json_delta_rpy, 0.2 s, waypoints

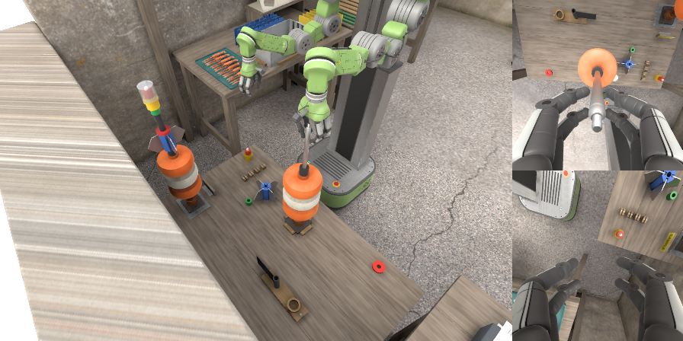R 511 -239 388, 0 -1 -100, 95 31 0, 54, tips 18 -35 146, 18 35 147, -18 34 147, -18 -35 146. L 668 296 559, 0 0 -100, 5 -100 0, 22, tips 18 18 146, 18 -19 146, -18 -19 147, -18 19 146. Base. Camera 1220 750 1235, -37 -52 -77, -78 63 -6

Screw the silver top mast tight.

{"right": {"position": {"x": 0.3, "y": 0.0, "z": 0.0}, "index": {"index_x": 0.0, "index_y": 0.4, "index_z": 0.0}, "middle": {"middle_x": 0.0, "middle_y": 0.3, "middle_z": 0.0}, "ring": {"ring_x": 0.0, "ring_y": -0.1, "ring_z": 0.4}}, "left": {"position": {"x": 1.3, "y": -5.2, "z": 0.1}, "rotation": {"roll": 0.0, "pitch": 0.1, "yaw": 15.6}, "thumb": {"thumb_x": 0.0, "thumb_y": -0.4, "thumb_z": 0.1}, "index": {"index_x": 0.0, "index_y": -0.1, "index_z": 0.0}, "middle": {"middle_x": 0.0, "middle_y": 0.4, "middle_z": -0.5}, "ring": {"ring_x": 0.0, "ring_y": 0.0, "ring_z": -0.1}}, "base": {"forward": 0.2, "left": 0.2, "turn_left": 0.0}}
